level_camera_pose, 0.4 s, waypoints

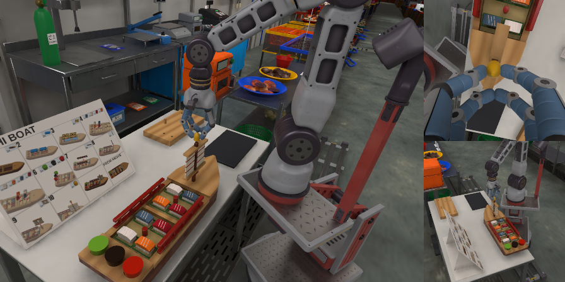R 0 434 762, 4 100 -1, -97 4 24, 14, tips 18 -16 147, 18 15 146, -18 6 143, -18 -6 143. Base. Camera 1507, 5 52 85, 100 -10 0
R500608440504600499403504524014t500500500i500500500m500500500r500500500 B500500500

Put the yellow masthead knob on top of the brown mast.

R500610440504600499403504524001t500512495i500483493m500493497r500507497
